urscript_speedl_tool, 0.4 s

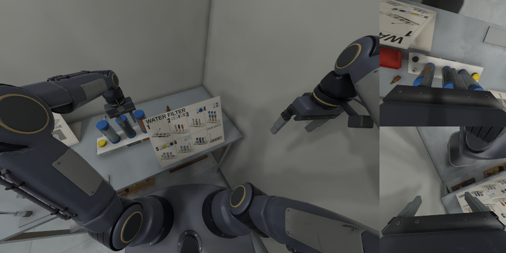R 336 338 240, 0 100 0, -100 0 -7, 110. L -301 491 390, 2 100 -6, -86 -2 -52, 41. Base. Camera 720, 0 80 59, 100 0 0

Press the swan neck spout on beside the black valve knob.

speedl(in_tool([-0.001, 0.001, 0.000, 0.00, 0.00, 0.00]), a=5) # right
rq_move(0) # right
speedl(in_tool([0.015, 0.201, 0.009, 0.25, -0.06, -1.54]), a=5) # left
rq_move(160) # left
set_base([0.000, 0.000, 0.000])
